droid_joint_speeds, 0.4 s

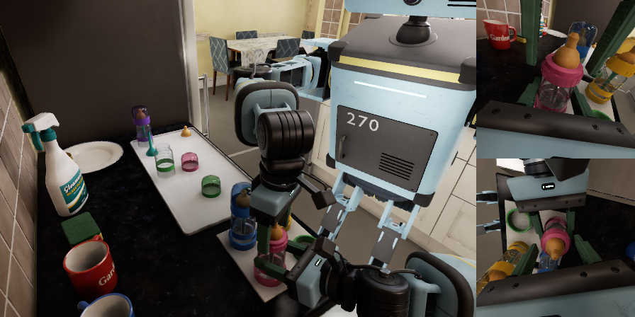R joints 109 3 -87 60 -90 94 135, 564 -1 126, 0 0 -100, 98 20 0, 71. L joints 70 25 -58 75 -59 49 -72, 565 -5 66, 8 -96 -26, -100 -8 0, 56. Torso joints 473. Base. Camera 881 214 516, -61 -60 -52, -71 71 1

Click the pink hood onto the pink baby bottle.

[0.19, 0.08, 0.10, 0.06, 0.12, 0.20, -0.04, 0.36, 0.00, 0.00, 0.00, 0.00, 0.00, 0.00, 0.00, 0.54, 0.000, 0.000, 0.000, 0.000]
